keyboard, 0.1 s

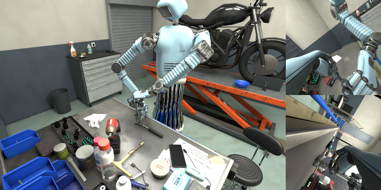R -42 632 885, -65 20 -74, 75 -1 -66, 7, tips 13 74 126, 26 97 127, 6 98 127, -11 99 122, -27 94 106. L -46 535 882, -4 100 7, 95 6 -29, 14, tips 16 -76 127, 25 -104 127, 6 -108 127, -11 -99 123, -28 -101 106. Camera 702, 0 46 89, 100 1 0

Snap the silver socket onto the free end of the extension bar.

R> x7 L> r1 x14
